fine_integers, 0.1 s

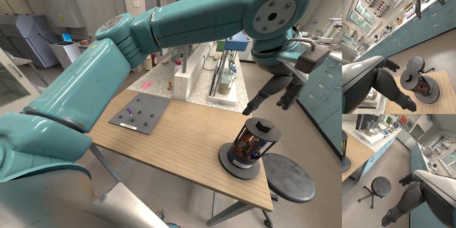R 414 -419 315, 0 0 -100, 100 0 0, 96, tips 15 -12 123, 21 106 124, 4 106 125. L 455 -27 329, 1 0 -100, -75 66 -1, 96, tips 16 11 123, 24 -104 125, 6 -105 125. Base. Head 34 42. Camera 123 47 515, 62 42 -67, 56 -83 0
41442,-41914,31532,-22201,-22228,1,9600,1502,-1200,12308,2122,10562,12425,404,10632,12533,45462,-2658,32946,-12860,28577,-60,9600,1559,1116,12324,2372,-10381,12490,636,-10506,12511,0,0,0,5925,7279

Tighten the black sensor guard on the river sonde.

41457,-41927,31525,-22205,-22230,7,9600,1500,-1198,12308,2123,10560,12426,403,10630,12534,44999,-2355,33146,-13104,28577,3,9600,1572,1263,12279,2385,-10632,12377,633,-10627,12483,1,1,0,5913,7280
